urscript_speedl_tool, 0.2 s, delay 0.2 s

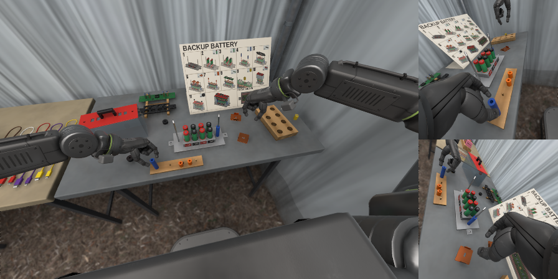R 148 353 373, 0 100 0, -83 0 56, 14, tips 13 21 105, 13 57 105, 6 37 62, -8 34 55, -18 32 50. L -199 441 248, 31 93 -21, -56 0 -83, 16, tips 13 -19 105, 13 -59 106, 5 -37 62, -8 -34 56, -18 -33 50. Base. Camera 507, 0 80 61, 100 0 0

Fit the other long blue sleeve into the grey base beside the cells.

speedl(in_tool([0.000, 0.000, 0.000, 0.00, 0.00, 0.00]), a=5) # right
rq_move(213) # right
set_thumb([0.000, 0.000, 0.000]) # right
set_index([0.000, 0.000, 0.000]) # right
set_middle([0.000, 0.000, 0.000]) # right
set_ring([0.000, 0.000, 0.000]) # right
set_little([0.000, 0.000, 0.000]) # right
speedl(in_tool([0.000, 0.000, 0.000, 0.00, 0.00, 0.00]), a=5) # left
rq_move(232) # left
set_thumb([0.000, -0.021, 0.000]) # left
set_index([0.000, 0.023, 0.000]) # left
set_middle([0.000, 0.000, 0.000]) # left
set_ring([0.000, 0.000, 0.000]) # left
set_little([0.000, 0.000, 0.000]) # left
set_base([0.000, 0.000, 0.00])
